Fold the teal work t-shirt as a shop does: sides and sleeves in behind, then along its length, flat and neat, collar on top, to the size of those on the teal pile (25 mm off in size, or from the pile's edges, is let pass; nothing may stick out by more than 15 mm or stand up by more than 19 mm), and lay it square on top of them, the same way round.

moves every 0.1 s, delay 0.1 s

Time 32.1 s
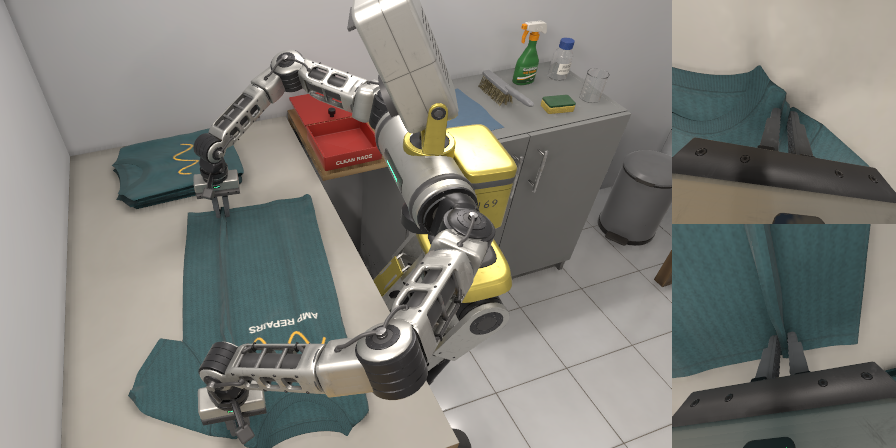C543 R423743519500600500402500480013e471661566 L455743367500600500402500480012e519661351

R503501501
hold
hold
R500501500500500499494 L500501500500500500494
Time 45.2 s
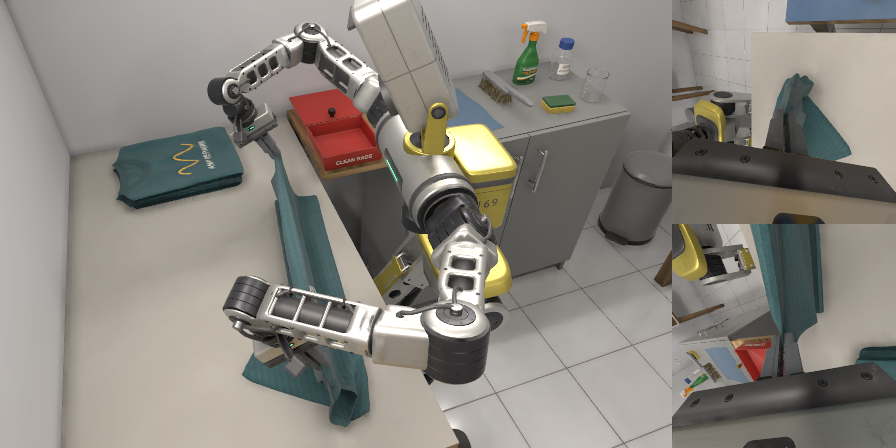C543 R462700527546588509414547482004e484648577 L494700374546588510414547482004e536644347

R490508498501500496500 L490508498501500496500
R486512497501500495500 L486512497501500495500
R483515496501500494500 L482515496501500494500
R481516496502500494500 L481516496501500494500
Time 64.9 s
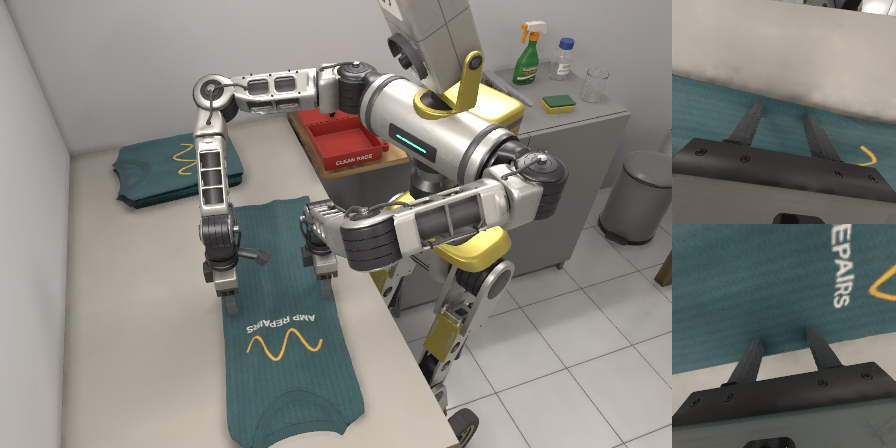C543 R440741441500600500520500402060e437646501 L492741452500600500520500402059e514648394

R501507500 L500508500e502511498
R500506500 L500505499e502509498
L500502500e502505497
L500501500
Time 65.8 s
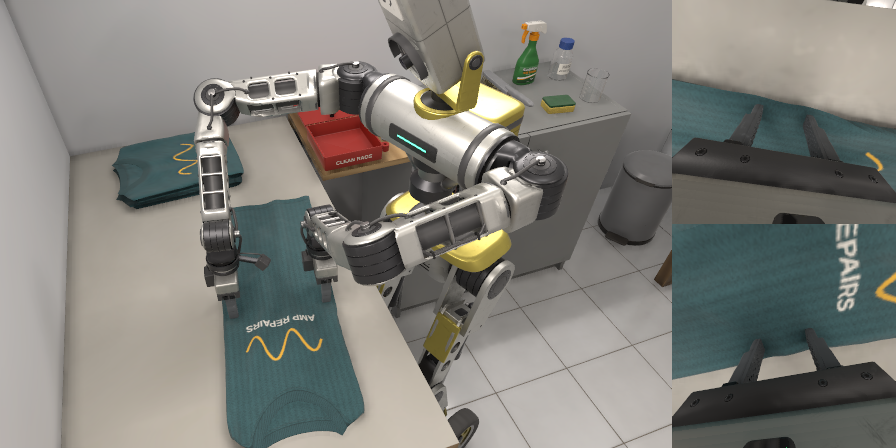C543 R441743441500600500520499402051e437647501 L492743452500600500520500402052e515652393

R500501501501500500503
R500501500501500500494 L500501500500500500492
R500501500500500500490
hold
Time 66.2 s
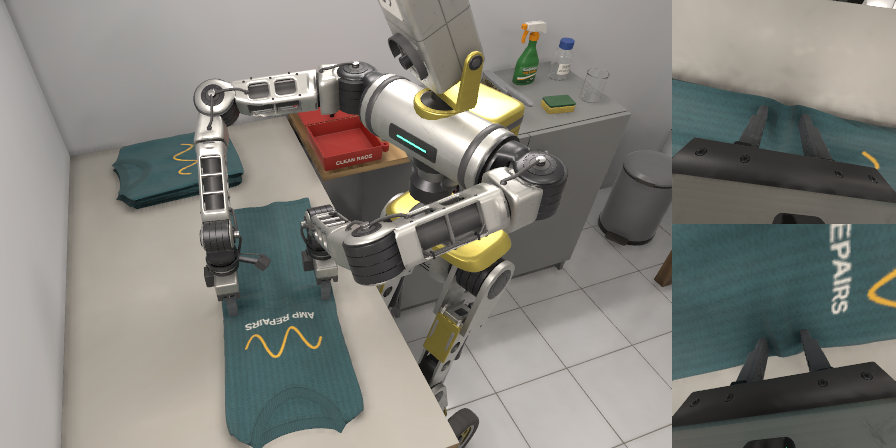C543 R441743441500600500520500402044e437647500 L492743452500600500520500402044e515652393

hold
R500501501500500500493 L500501500500500500493
hold
hold
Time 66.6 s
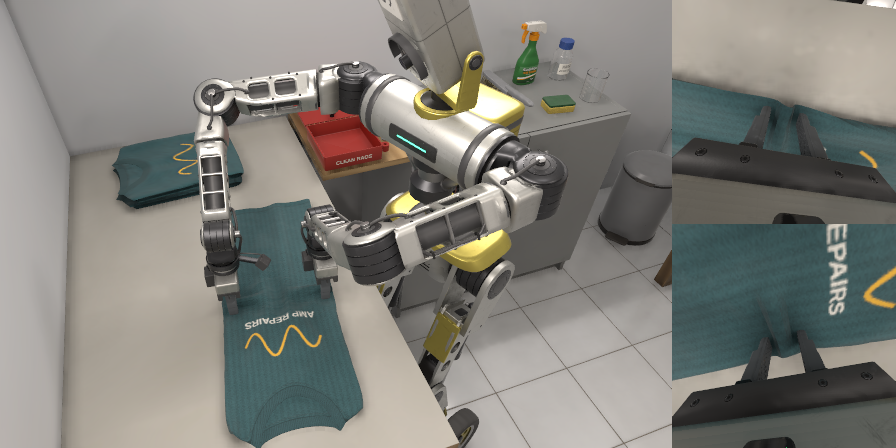C543 R441743441500600500521500402037e437647500 L492743452500600500520500402037e515652393

R500501501500500500490 L500501500500500500490
R500501501500500500490 L500501500500500500490
R500502500501500500504 L500501500500500500504
R500502500501500500494 L500501500500500499494
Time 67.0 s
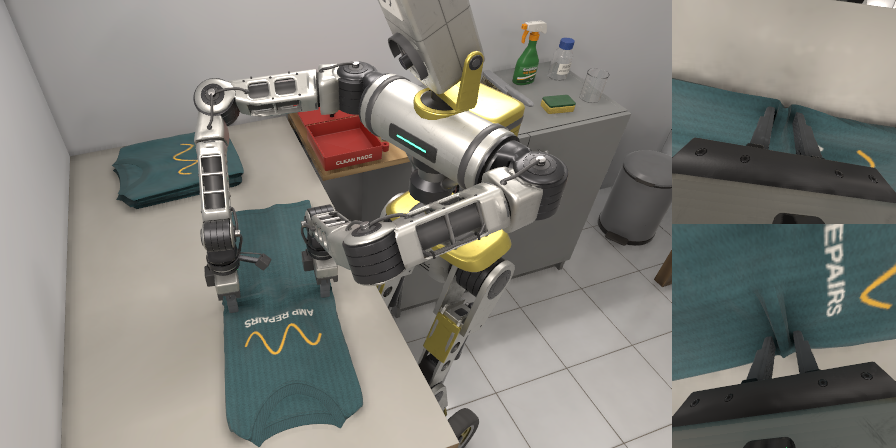C543 R441743441500600500521500402031e437647500 L492743452499600500520500402031e515652393

R500501501500500500490 L500501500500500499490
R500501501500501499490 L500501501500500500500
hold
R499502501500500500509
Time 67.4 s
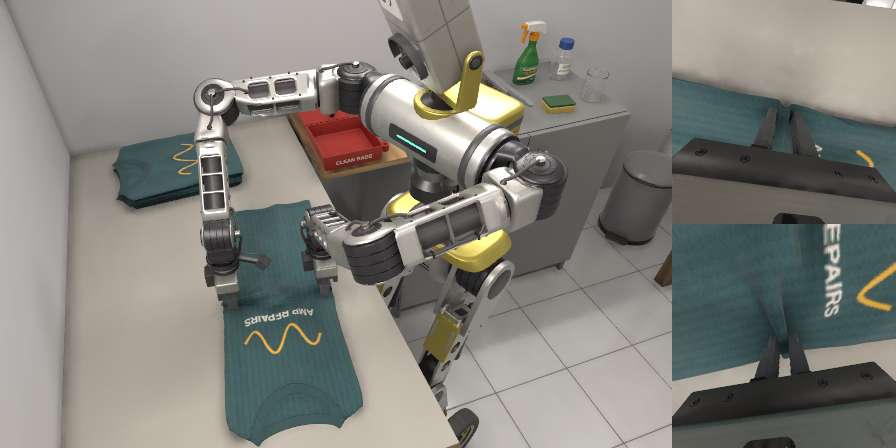C543 R441743441500600500520500402014e437647500 L492743452500600500520500402021e515652393

hold
hold
R500501500
R500501500500500500490 L500501500500500500493
R500501501500500500490
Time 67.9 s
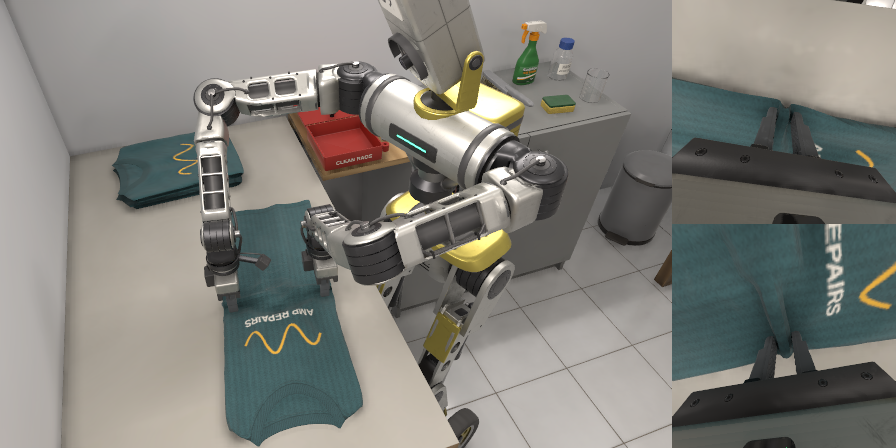C543 R441743441500600500520500402023e437647500 L492743452500600500520500402017e515652394

hold
R500502501501500500503
R500502500501500500493 L500501500500500500493
R500501501500500500493 L500501500500500500493
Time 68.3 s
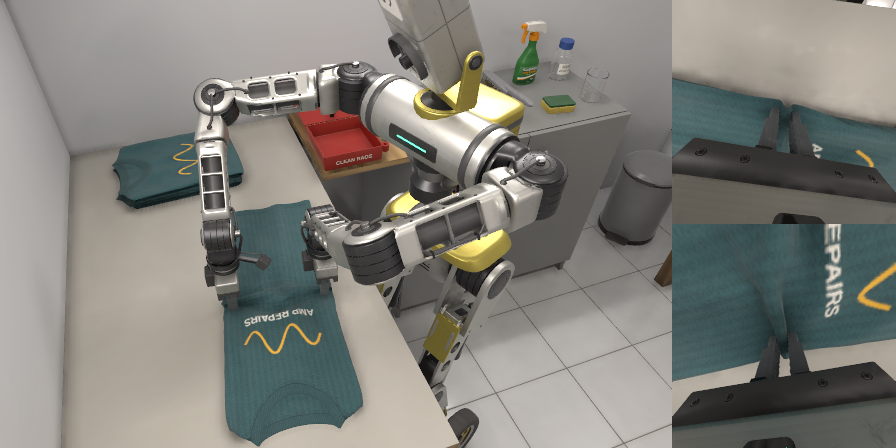C543 R441743441500600500520500402016e437647500 L492743452500600500520500402008e515652394

hold
R499502501
hold
hold
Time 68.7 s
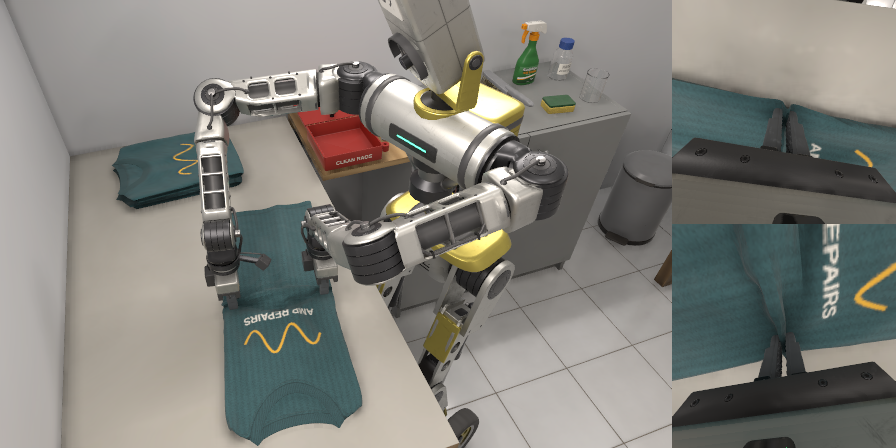C543 R441743441500600499521499402007e437647501 L492743452499600500520500402008e515652393

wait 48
R499499499 L501499500e502503497
R499496498 L502495498e504505493
R500491495 L502490495e505503490
R502486492 L502486492
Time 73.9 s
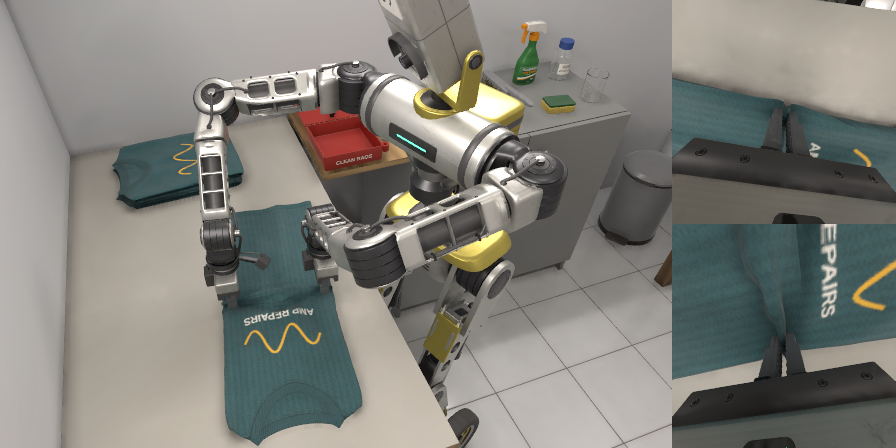C543 R441741440500600500520500402007e437646500 L493741451500600500520500402007e516653391

R503481488 L502481488
R503478484 L503478485
R504476482 L504477482
R504476481 L504476481
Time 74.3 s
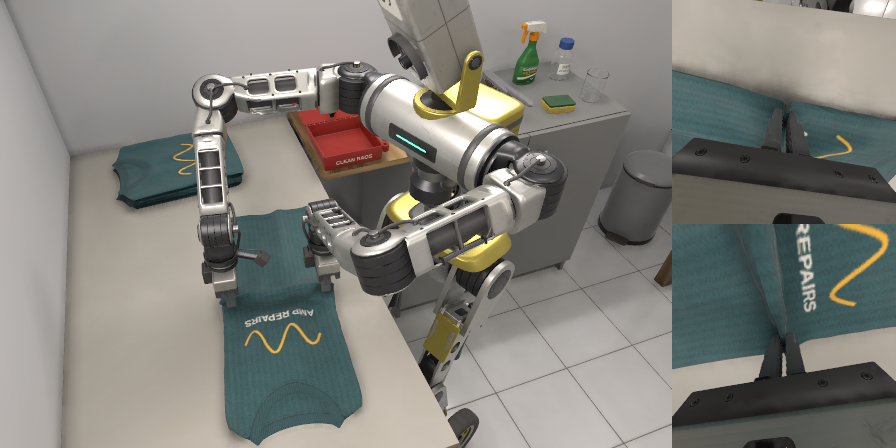C543 R442733435500600500521500402007e437642497 L494733445499600500520500402007e520647383

R504476481 L504477481
R504477480 L505477481
R504477479 L505477480
R504477480 L504477480
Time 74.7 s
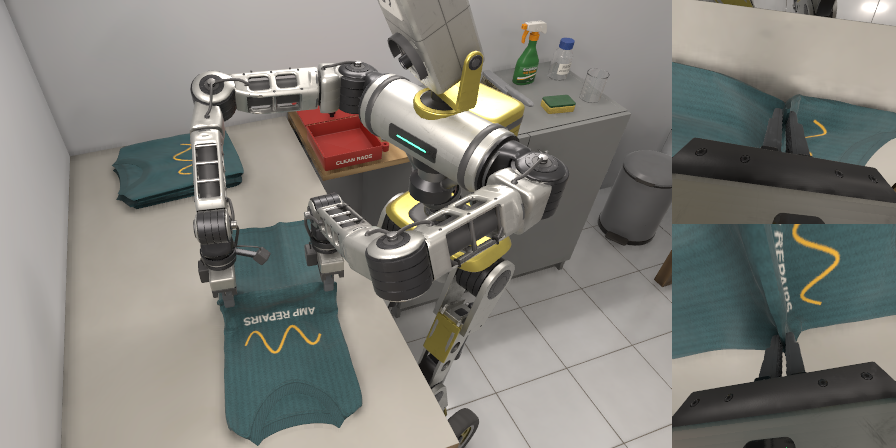C543 R444722426500600500520500402007e438638491 L496722437499600500520500402007e525640375

R504477480 L504478480e516482483
R504477481 L504477480e516483485
R504477480 L504477480e518484484
R505477480 L504477481e518484486
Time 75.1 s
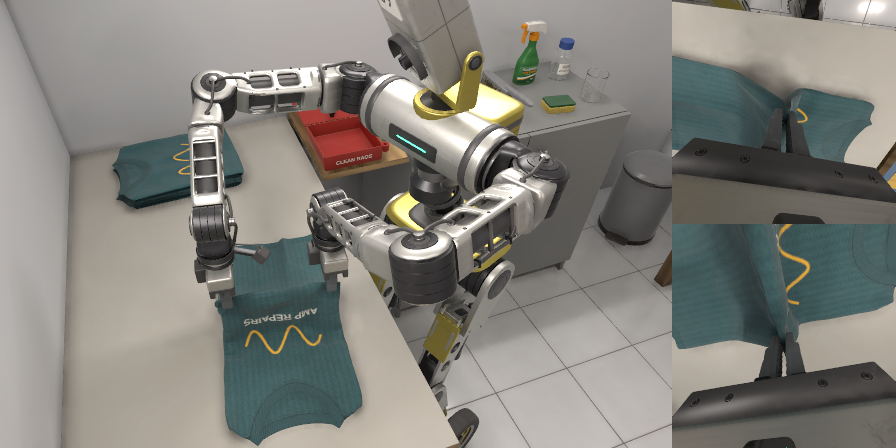C543 R445712417500600500520500402007e440634485 L498712428499600500520500402007e533632368

R505477480 L505477481
R504476481 L504477480
R504477481 L504477480
R504477481 L504477481
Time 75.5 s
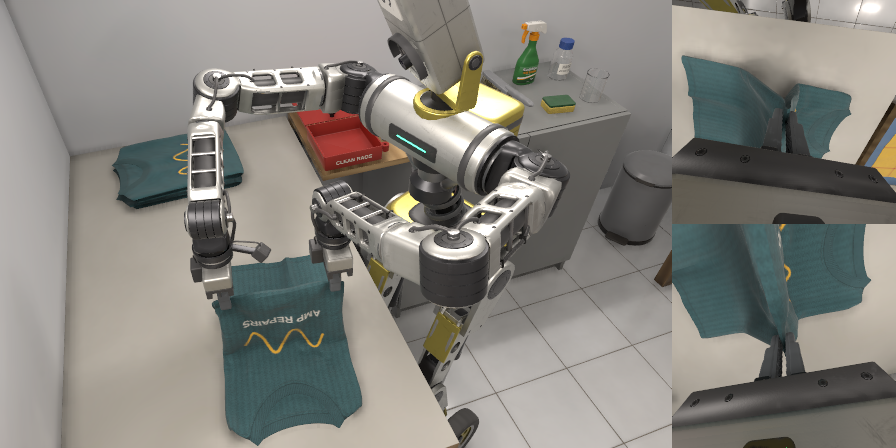C543 R447701408500600500521500402007e443630478 L499702419500600500520500402007e541627362

R504477481e510488483 L504476482
R504478483 L504478483
R503481486 L503482485
R502486488 L502485489
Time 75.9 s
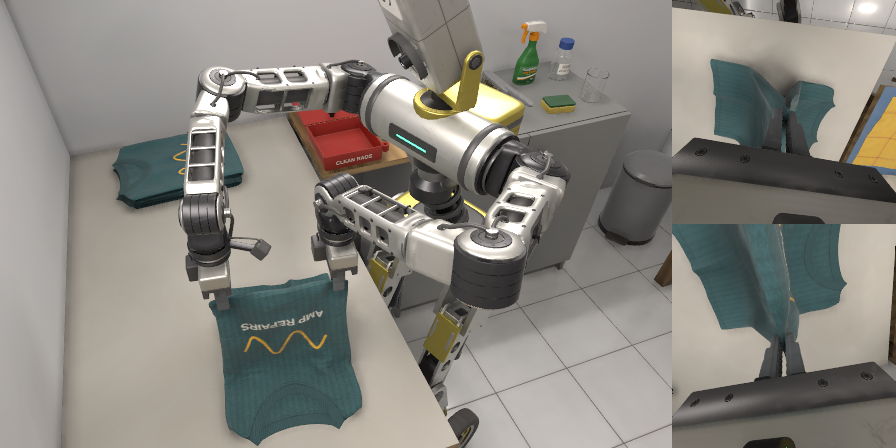C543 R449691400500600500520500402007e447626471 L501692411499600500520500402007e549622358

R501490492 L502490492
R501494495 L501494495
R500497498
hold
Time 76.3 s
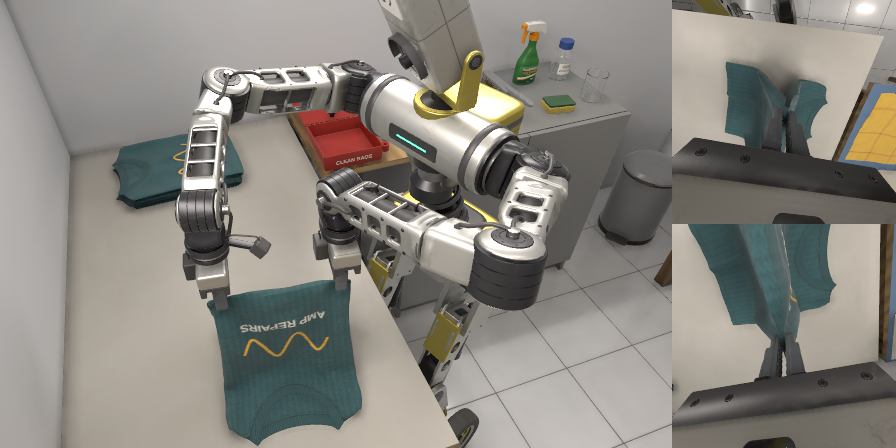C543 R449688397500600500521500402007e449625469 L502688408500600500520500402007e552621357

hold
hold
hold
hold
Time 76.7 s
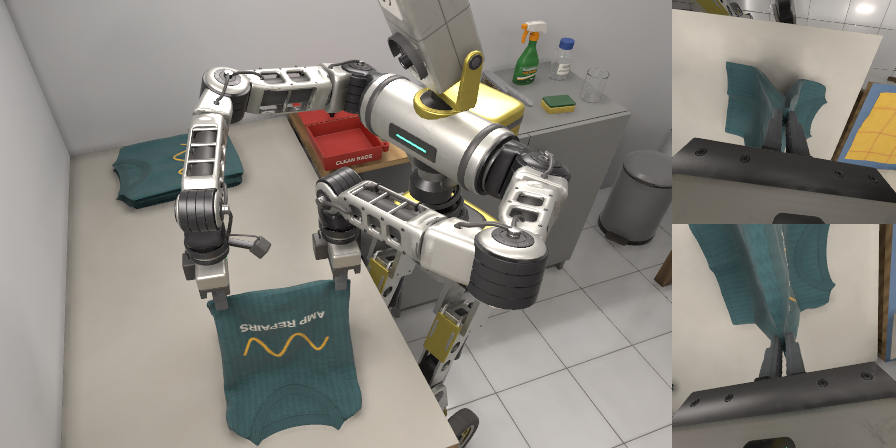C543 R449688397500600500520500402007e449625469 L502688408500600500520500402007e552621357

hold
L499500500
hold
L500500500
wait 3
R500498499 L500498499
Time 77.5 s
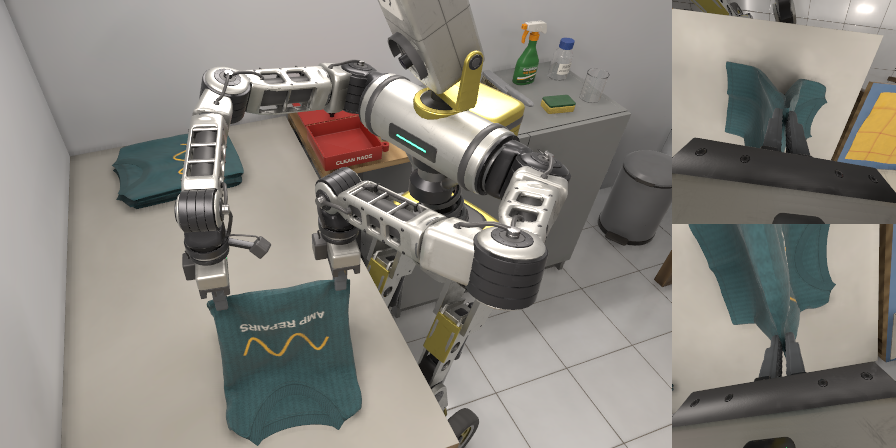C543 R449688397500600500520500402007e449625469 L501688408500600500520500402007e551621357

R500496497 L501496497
R501493495 L501493496
R502489494499500499500 L501489494499500499500
R502485492498500499500 L502485492498500499500
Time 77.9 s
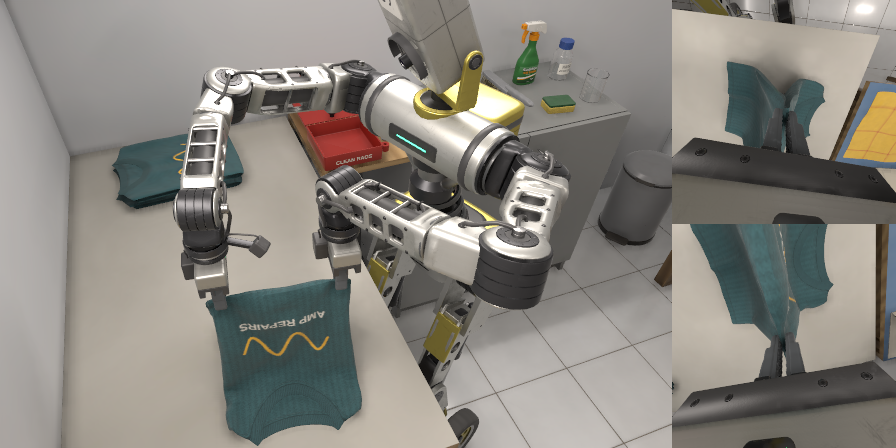C543 R450685395500600499520499402007e450624468 L502685406500600499520499402007e553620357

R502482490498500500500 L502482490498500500500e509487501
R503478487498500500500 L503478488498500500500e511486501
R503475486497500499500 L503475486497500499500
R502472489496500499500 L502472488496500499500
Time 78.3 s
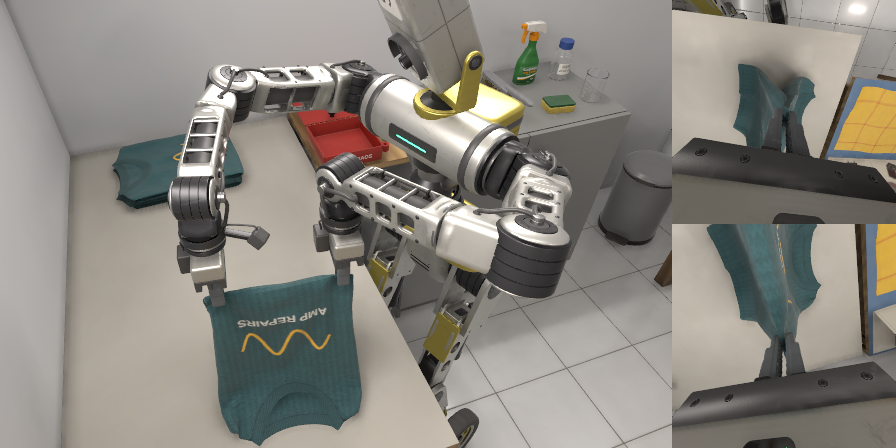C543 R451675390501600495520495402007e453621465 L503675401501600495520495402007e557615357

R501470492496500499500 L502470492496500499500
R501469493496500499500 L502469494496500499500
R502470494496500499500 L501470494496500499500
R502469496496500499500 L501470496496500499500
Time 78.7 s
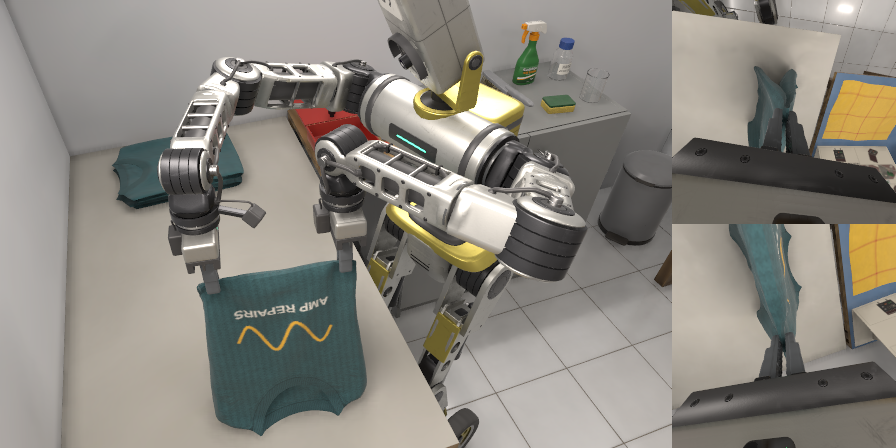C543 R451662387503599489520489403007e455616464 L504662398502599489520489403007e559609359

R500469499496500499500 L500469498496500499500
R500468500495500500500 L500468500495500499500e499481512
R499469501495500499500 L500469502495500499500
R500469502496500499500 L500470502495500499500e499480514
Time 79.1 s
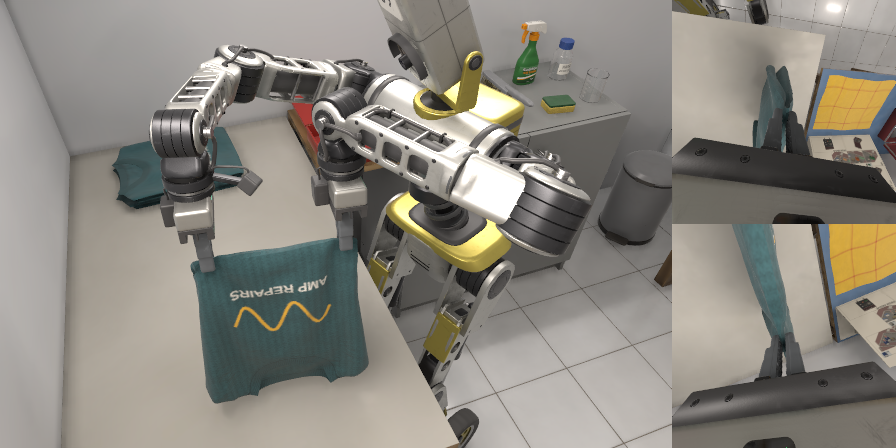C543 R451648387504598482520482404007e457611466 L504648398504598483520482404007e559601364

R499470501496500499500 L499471501496500499500e503476517
R500474501496500499500 L500474501496500499500e506475519
R500478501497500499500 L500477501496500499500e506478518
R500482501498500500500 L500481501e504483514
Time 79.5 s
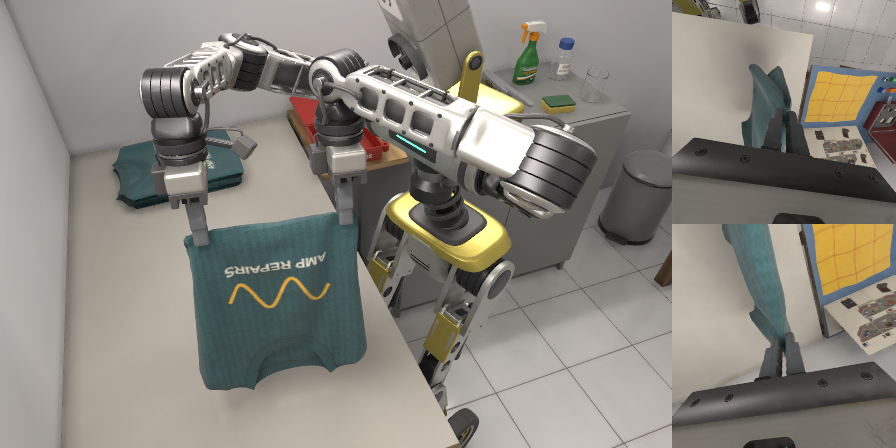C543 R451636387505597477520476405007e458607467 L504636398505597477520476405007e561591372

R500486500498500500500 L500486500498500500500e504488511
R500491500 L500491500e503491509
R500495500499500500500 L499494501499500500500e502493507
R500497500 Le501496504
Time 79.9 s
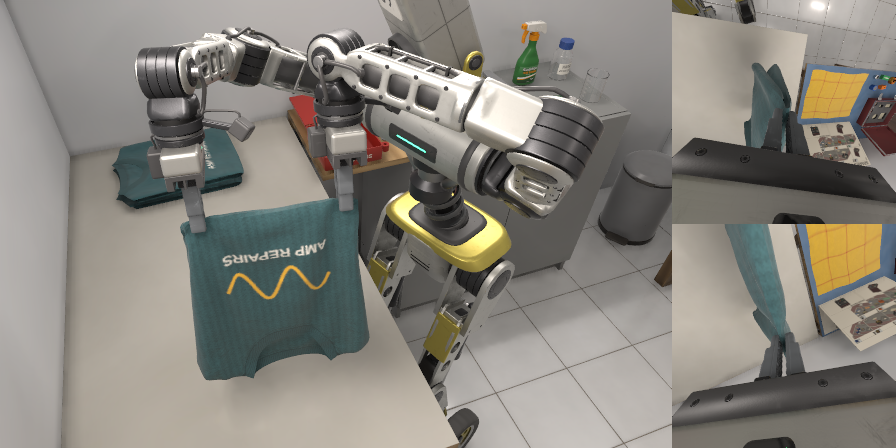C543 R451632387505597475520474405007e459605467 L504632398505597475520474405007e562587376

hold
hold
hold
hold
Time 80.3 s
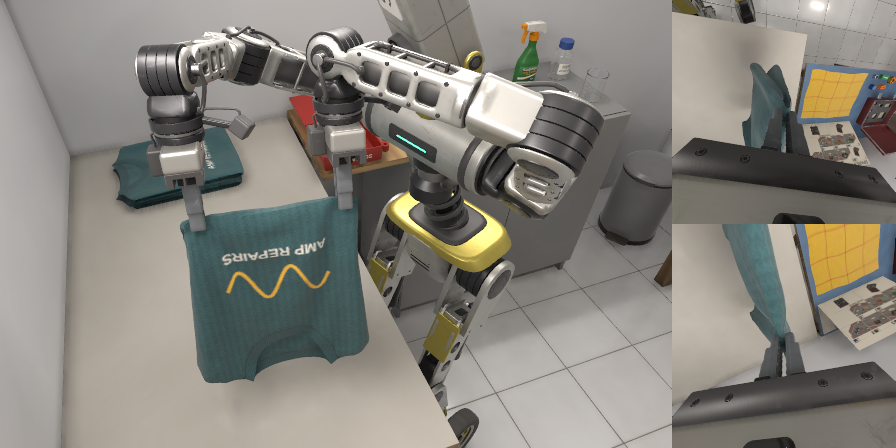C543 R451631387505597475520474405007e459605467 L503631398505597475519474405007e562587376

hold
hold
hold
hold
hold
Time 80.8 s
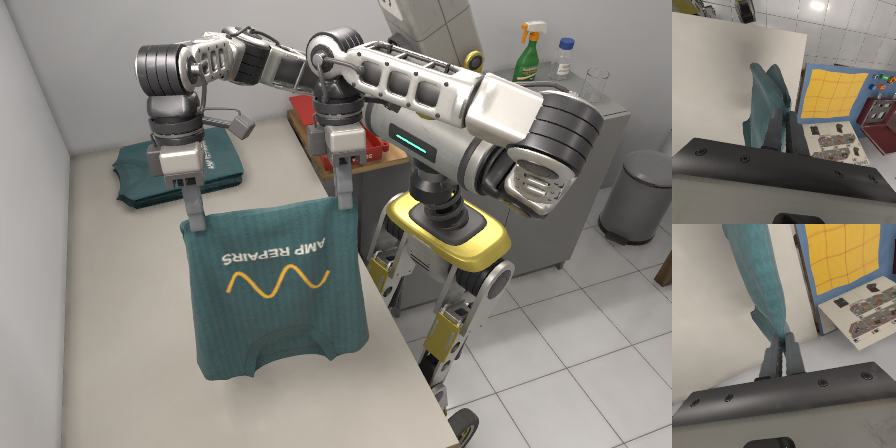C543 R451631387505597475520474405007e459605467 L503632398505597475520474405007e562587376

hold
hold
R499500500499501499500
R498500501 L499500499499501500500
R497500502498501500500 L497500499498501499500
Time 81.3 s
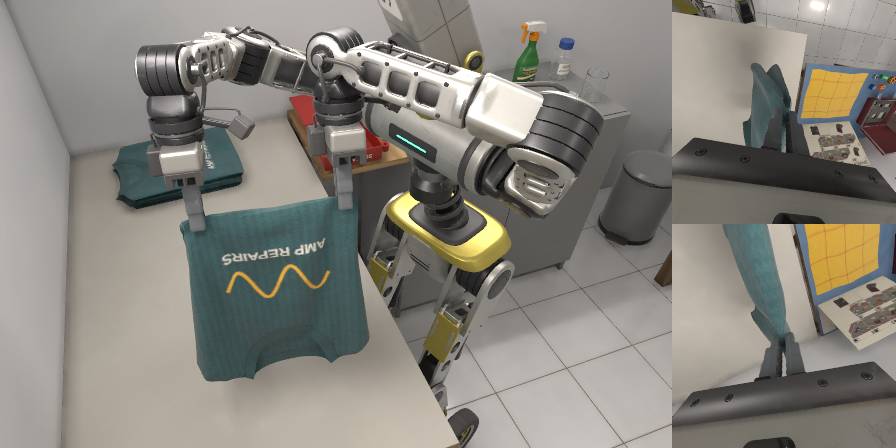C543 R451631387506596474519473405007e459605468 L503632398505597474519474405007e562587376

R496499502497502500500 L496500499496502499500
R494499503496503499500 L495500499495503499500
R493500504494503499500 L494499498495503499500e497493510
R491500505493504499500 L492499497493504499500e498490515
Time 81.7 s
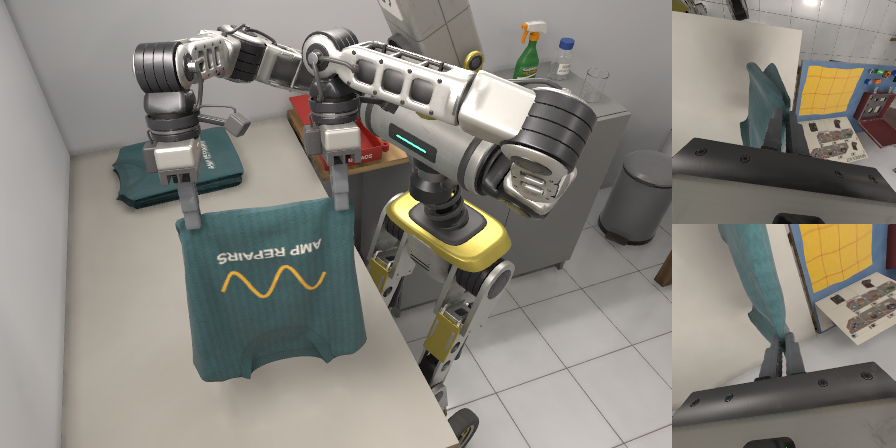C543 R449631388505595469516468406007e455606473 L502632398506595469516468406007e560585379

R489500506492505498500 L491499497492505499500e495492514
R488500507491505498500 L490500496491506499500
R487500507490506499500 L488500495490506499500
R486499508489507499500e488502530 L487500496489507500500
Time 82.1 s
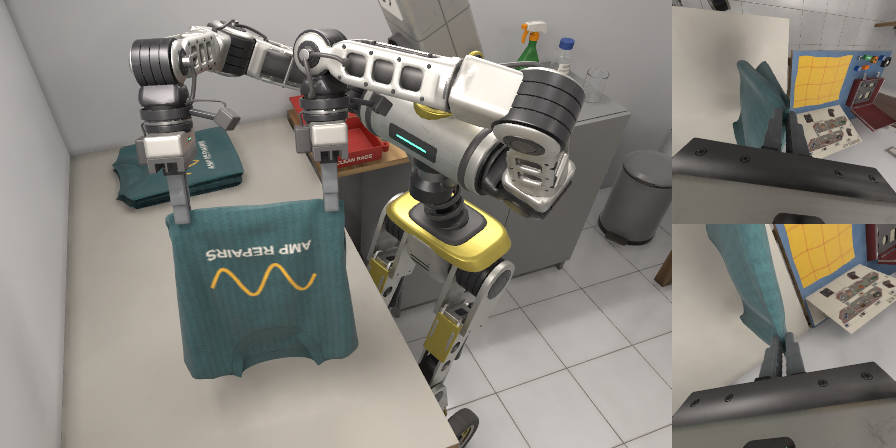C543 R444632391504590456508456410007e449608484 L497632396504590457508456410007e557583384

R485499509488507499500e488505531 L486500496488507500500
R485499509487507500500 L485499495487507500500
R484500509487508500495 L484499495487508500500
R484500509488508500500 L484500495487508501500
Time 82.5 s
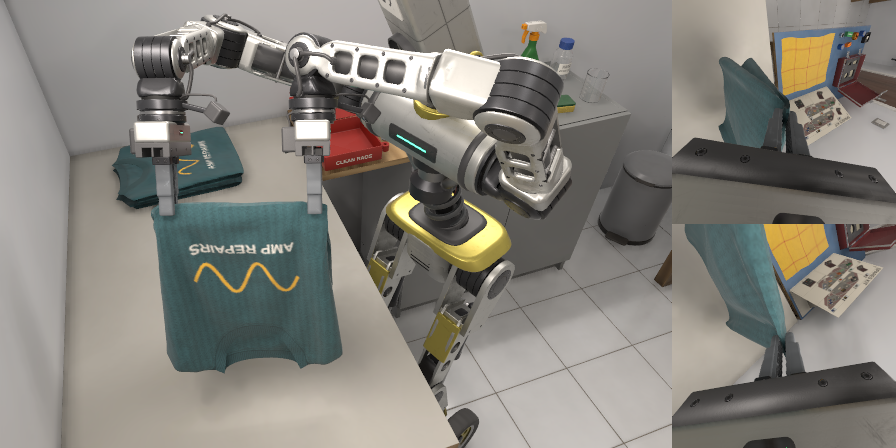C543 R437631395499580440498440420005e444611498 L491631394499580440498440420007e552582389

R485500509488508501500 L485500495487508501500
R486500508487508501500 L485500494487508501500
R486500508487507502500 L484500495488507502500
R485500509488507502500 L483500495488507502500e494498511
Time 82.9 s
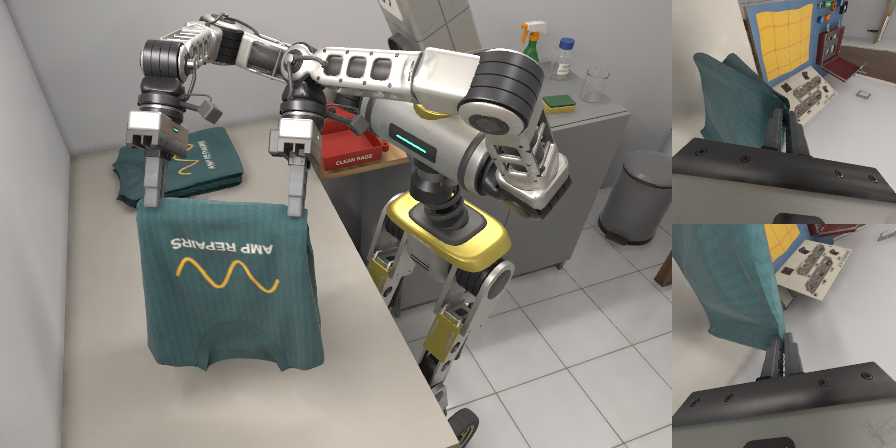C543 R431631399489567427490426434004e441616509 L484631391489567427490426434007e549582393

R486500509488508502500 L483500495488508502500
R486499509487508503500 L483499495488508503500
R486499508487508503500 L484500495488508503500
R486500508488508503500 L483500495487508503500
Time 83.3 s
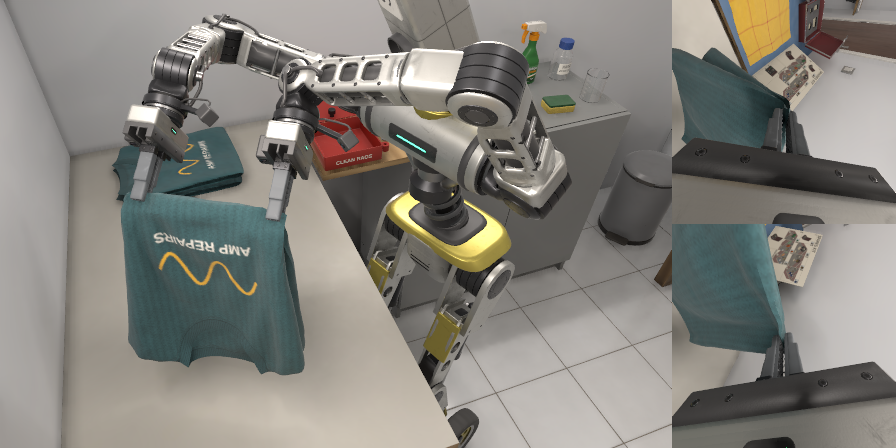C543 R424631403478552417487414450004e441620519 L476631389478552418487415450007e546582397

R487500509488507504500 L483500495488507504500
R487500509488507504500 L483500495488507505500
R487500508488508504500 L483500495488508505500e492505502
R488500507489507504500 L483500496489507504500
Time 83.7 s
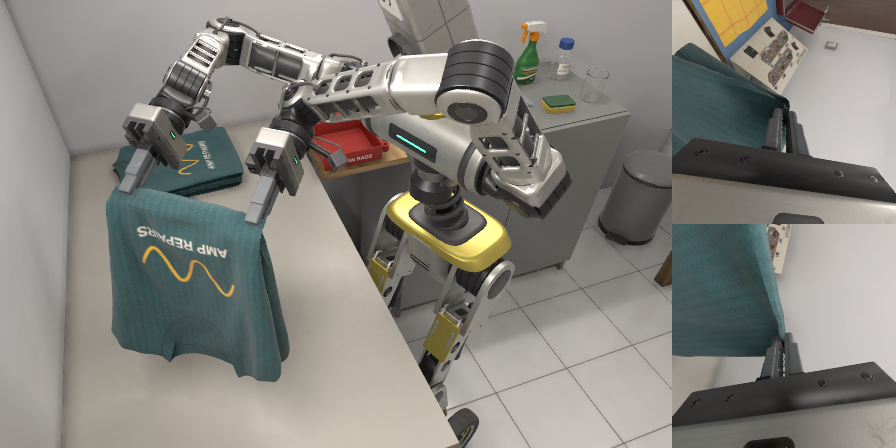C543 R419631407466535413487406468004e441625526 L468631387466534412488406468007e542583399

R490499506490506505500 L484500496491507504500
R490499507491506504500 L486499497492506504500
R492499506492505504500 L489500497492505504500
R493499505493505504500 L490500497493504504500
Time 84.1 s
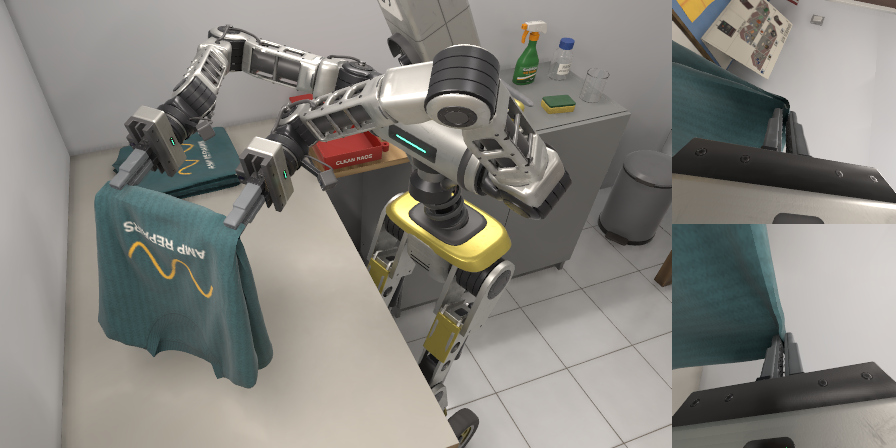C543 R414631410456520412491402483004e441631529 L462631385455520413491402483007e539585401

R494499503494504503500 L491500498495504503500
R495499503495503502500 L493499499496503502500
R496499503496502502500 L495499499497502502500
R498500502498502502500 L497500499498502501500
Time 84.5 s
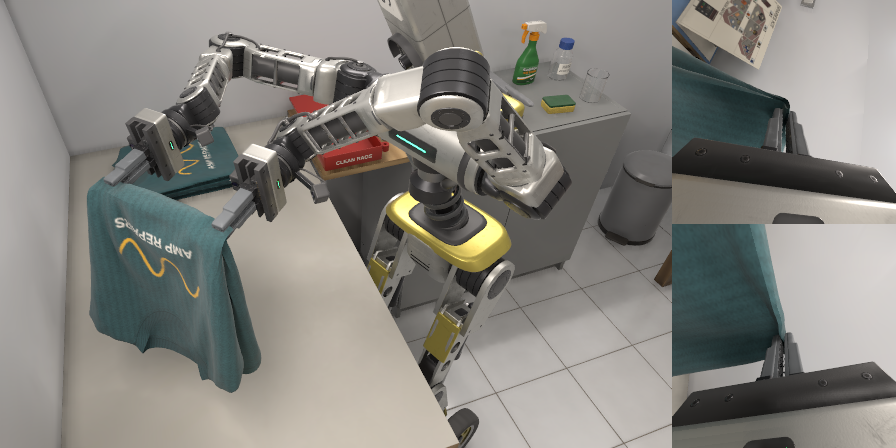C543 R412631411451511414494401491004e441635530 L458631385450511414495401490007e538586402

R499500501499501501500e500499499 L498500499498501501500
Re500498499
hold
hold
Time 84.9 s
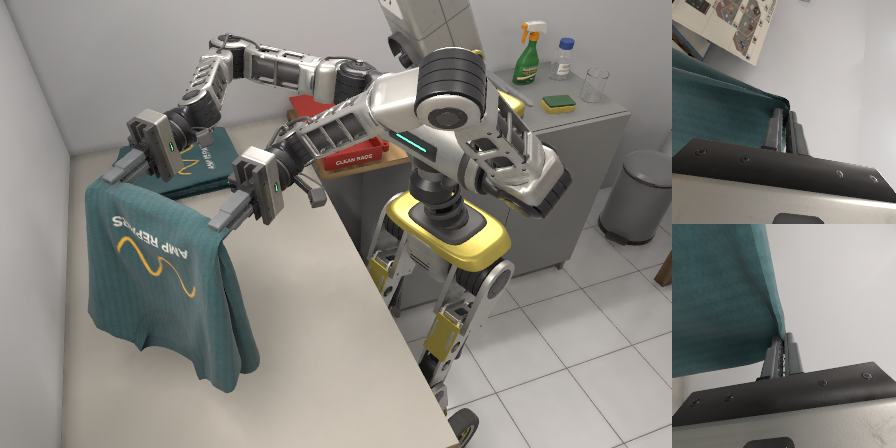C543 R411631411449509414495400492004e441635530 L457631384449509414496400493007e537586402

hold
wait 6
R498499497 L498499498
R495498494 L495498494
R492496489 L492496489
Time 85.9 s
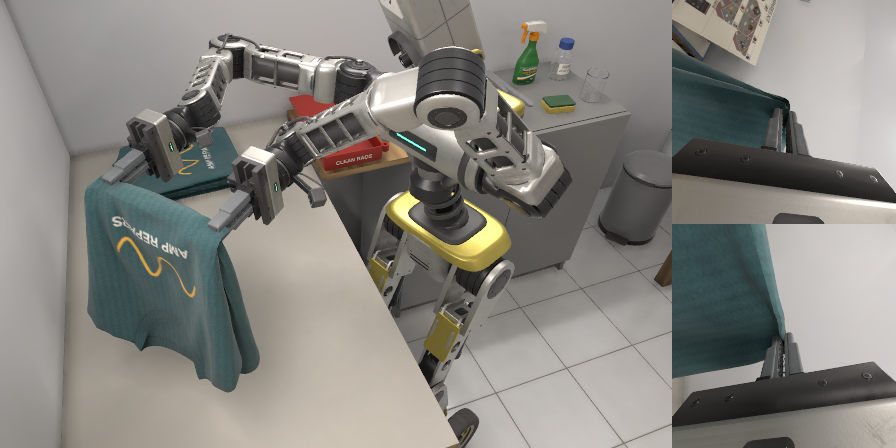C543 R411631411449509414495400492004e440635529 L457631384449509414496400493007e537586401

R489493485 L489494485
R486492482 L486492481e500507489
R485492480e497492479 L485492480e499511484
R485492479e497492477 L484492479
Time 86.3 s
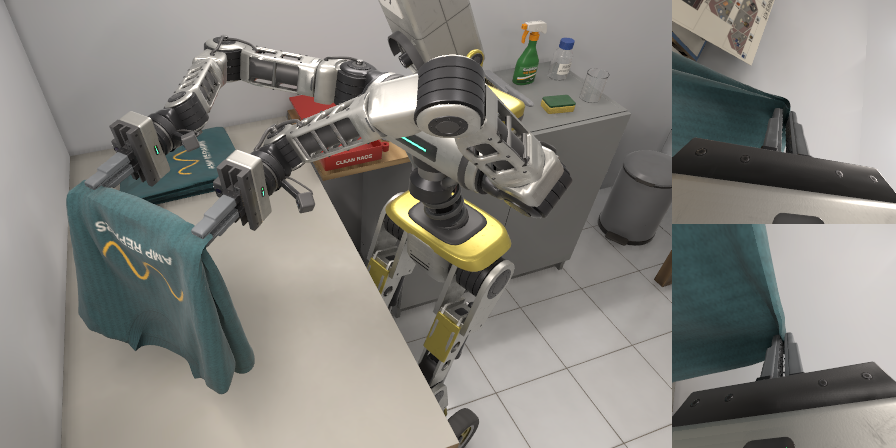C543 R405629404449509414495400492004e439632521 L451628376449509414496400493007e536589396

R485491480e498491478 L484491480
R485492482 L486492482
R487493484 L488493484
R491495488 L491495488
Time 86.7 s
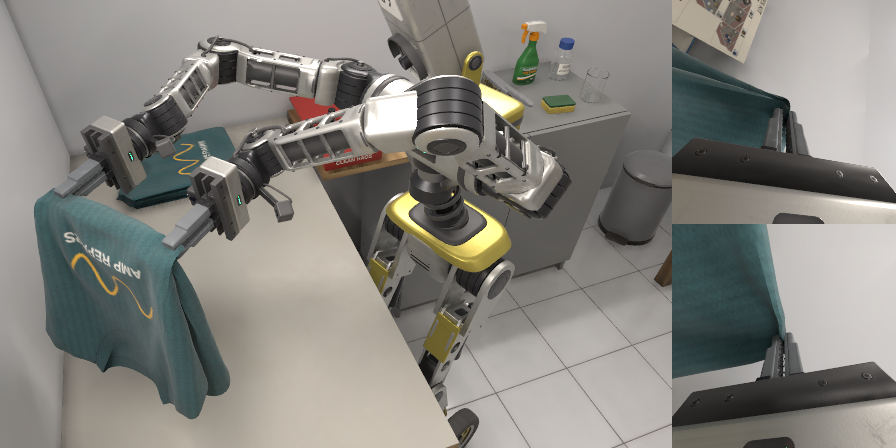C543 R398625395449509414495400492004e438629512 L444625368449509414496400492007e535592394

R495497493 L495497493e498505493
L498499497
R499500500
hold
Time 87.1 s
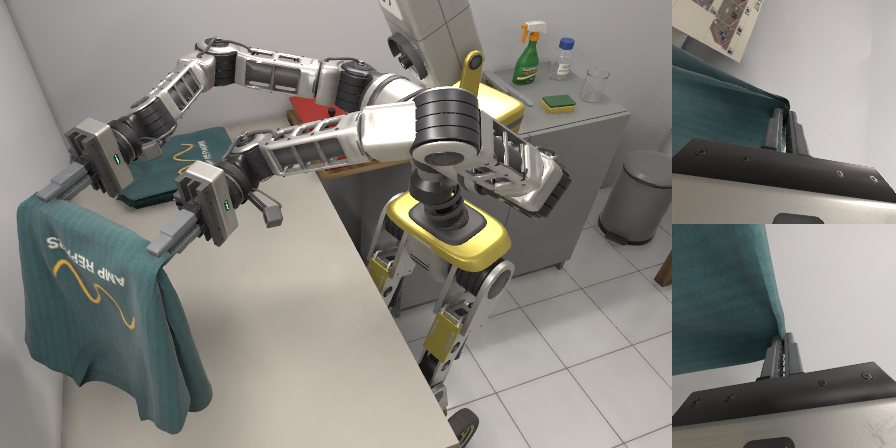C543 R396624392449509414495400492004e438628510 L442624365449509414496400492007e535594392

hold
hold
hold
B498500498
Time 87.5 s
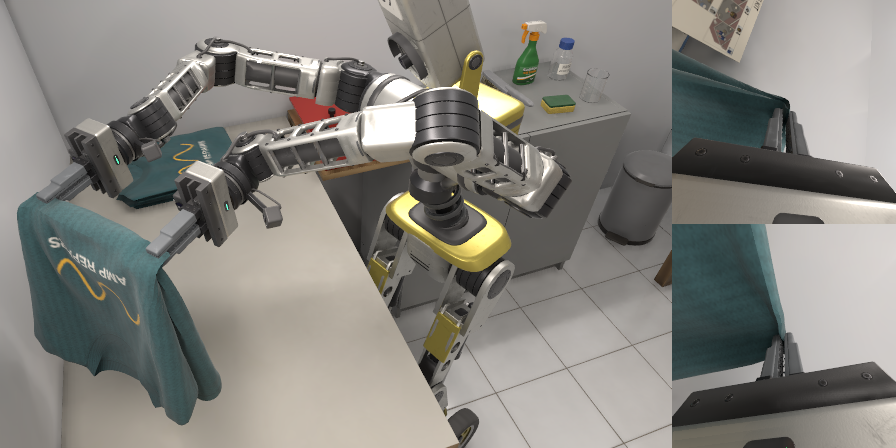C543 R396624392449509414495400492004e438628510 L442624365449509414496400492007e535594392

R500499500 B490500492
B477500481
B463501470
R502497504 L502497504 B452502461
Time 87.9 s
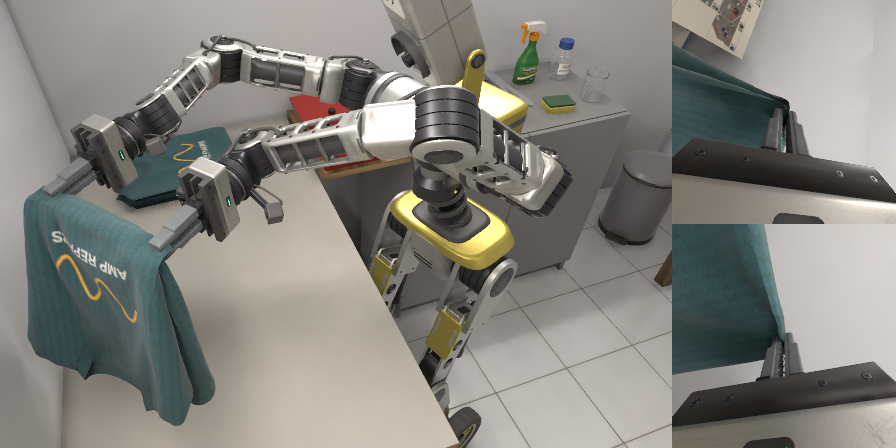C543 R398624402446509416495400492004e447628522 L443625373446509416495400492007e537594399

L501498503 B444502456
R501499501 B440502452
B440503451
B444503454
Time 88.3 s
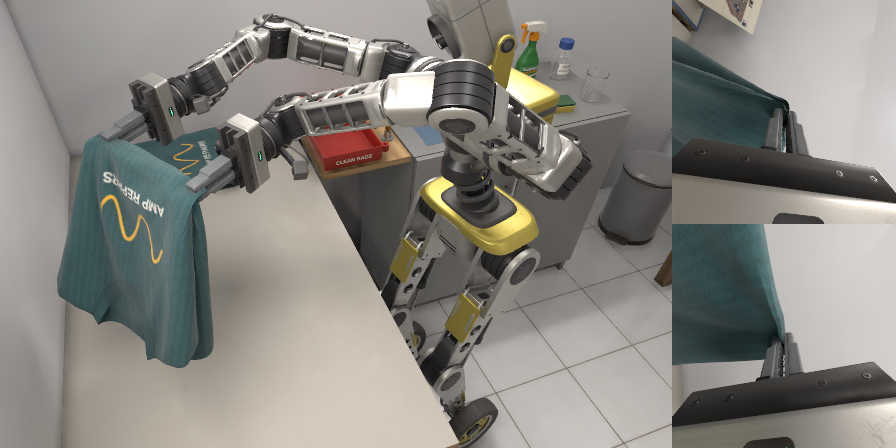C543 R410624441435509425494400493004e476628553 L451624406435509425494400493007e548594418

B450502459
B459501466
B470501476
L499501498 B484501487
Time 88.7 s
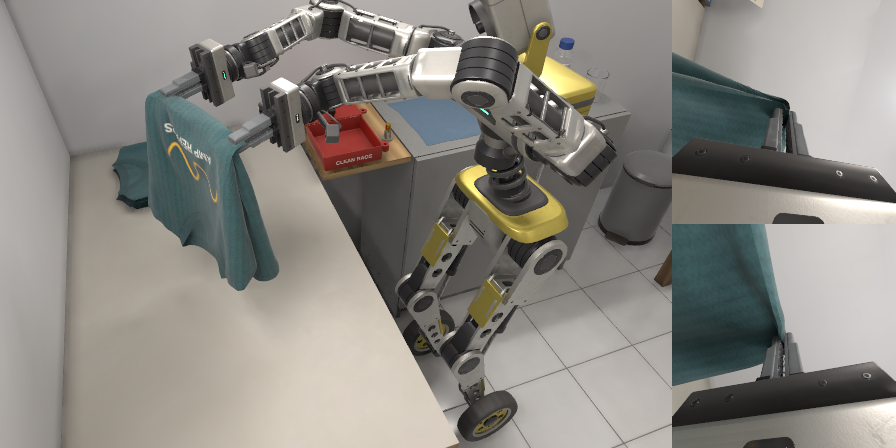C543 R425624471426509433494400494004e501628572 L461624432426508433494400494007e557594431

R499501497 L499501496 B496500494
R498502497 B501500491
B501500481
R500499502 L500499503 B500500469
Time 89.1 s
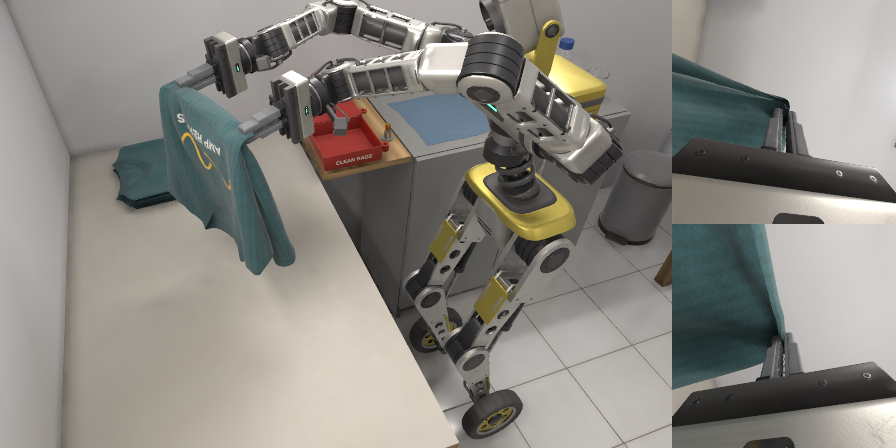C543 R426624477424509435493400494004e504628576 L460624436424509435493400494007e556594432

R501498503 B500500459
B500500450
B500500442
R500499501 L500500501 B499500435
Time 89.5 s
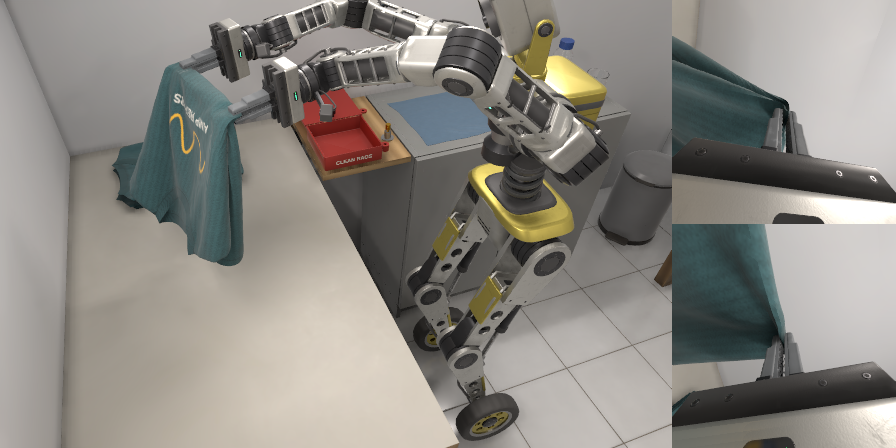C543 R424624502416509446492400495004e516628590 L453624457416509446493400495007e546594440

B499500429
L501500501500501500500 B500500425
B500500423
R500500500500501500500 L500499500 B500500423
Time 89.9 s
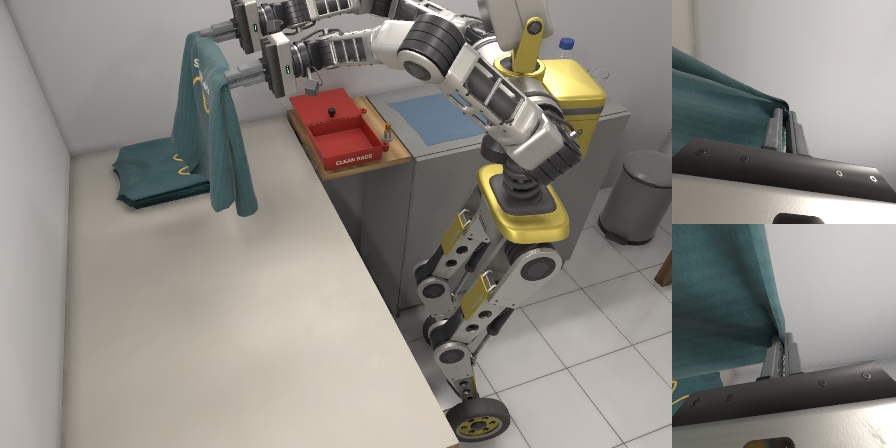C543 R429624542406509466492400497004e539628608 L447624491406509467492400497007e534594455

B500500424
B500500426
B500500430
B500500436
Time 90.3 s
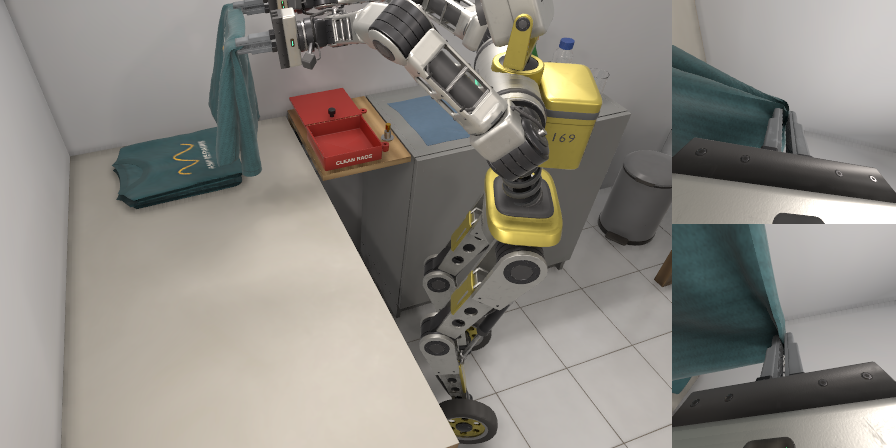C543 R443624581401509489491400499004e565628619 L449624528401509489491400499007e525594472

B500500443
R500500499 L500500499 B500500451
B500500460
R499499499 B500500469
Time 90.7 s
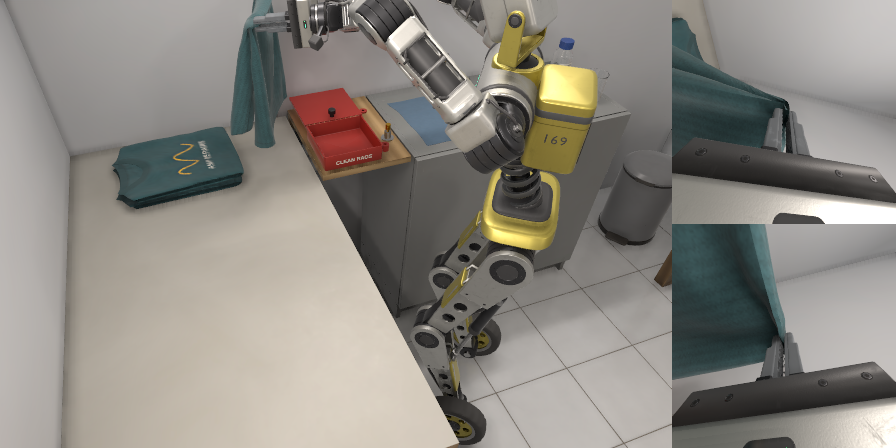C543 R459624607401509506491400500004e584628624 L456624554401509506491400500007e522594484

R499499499 L499500498 B500500480
B500500491
R499500498 L499499498 B501500499
B503500503
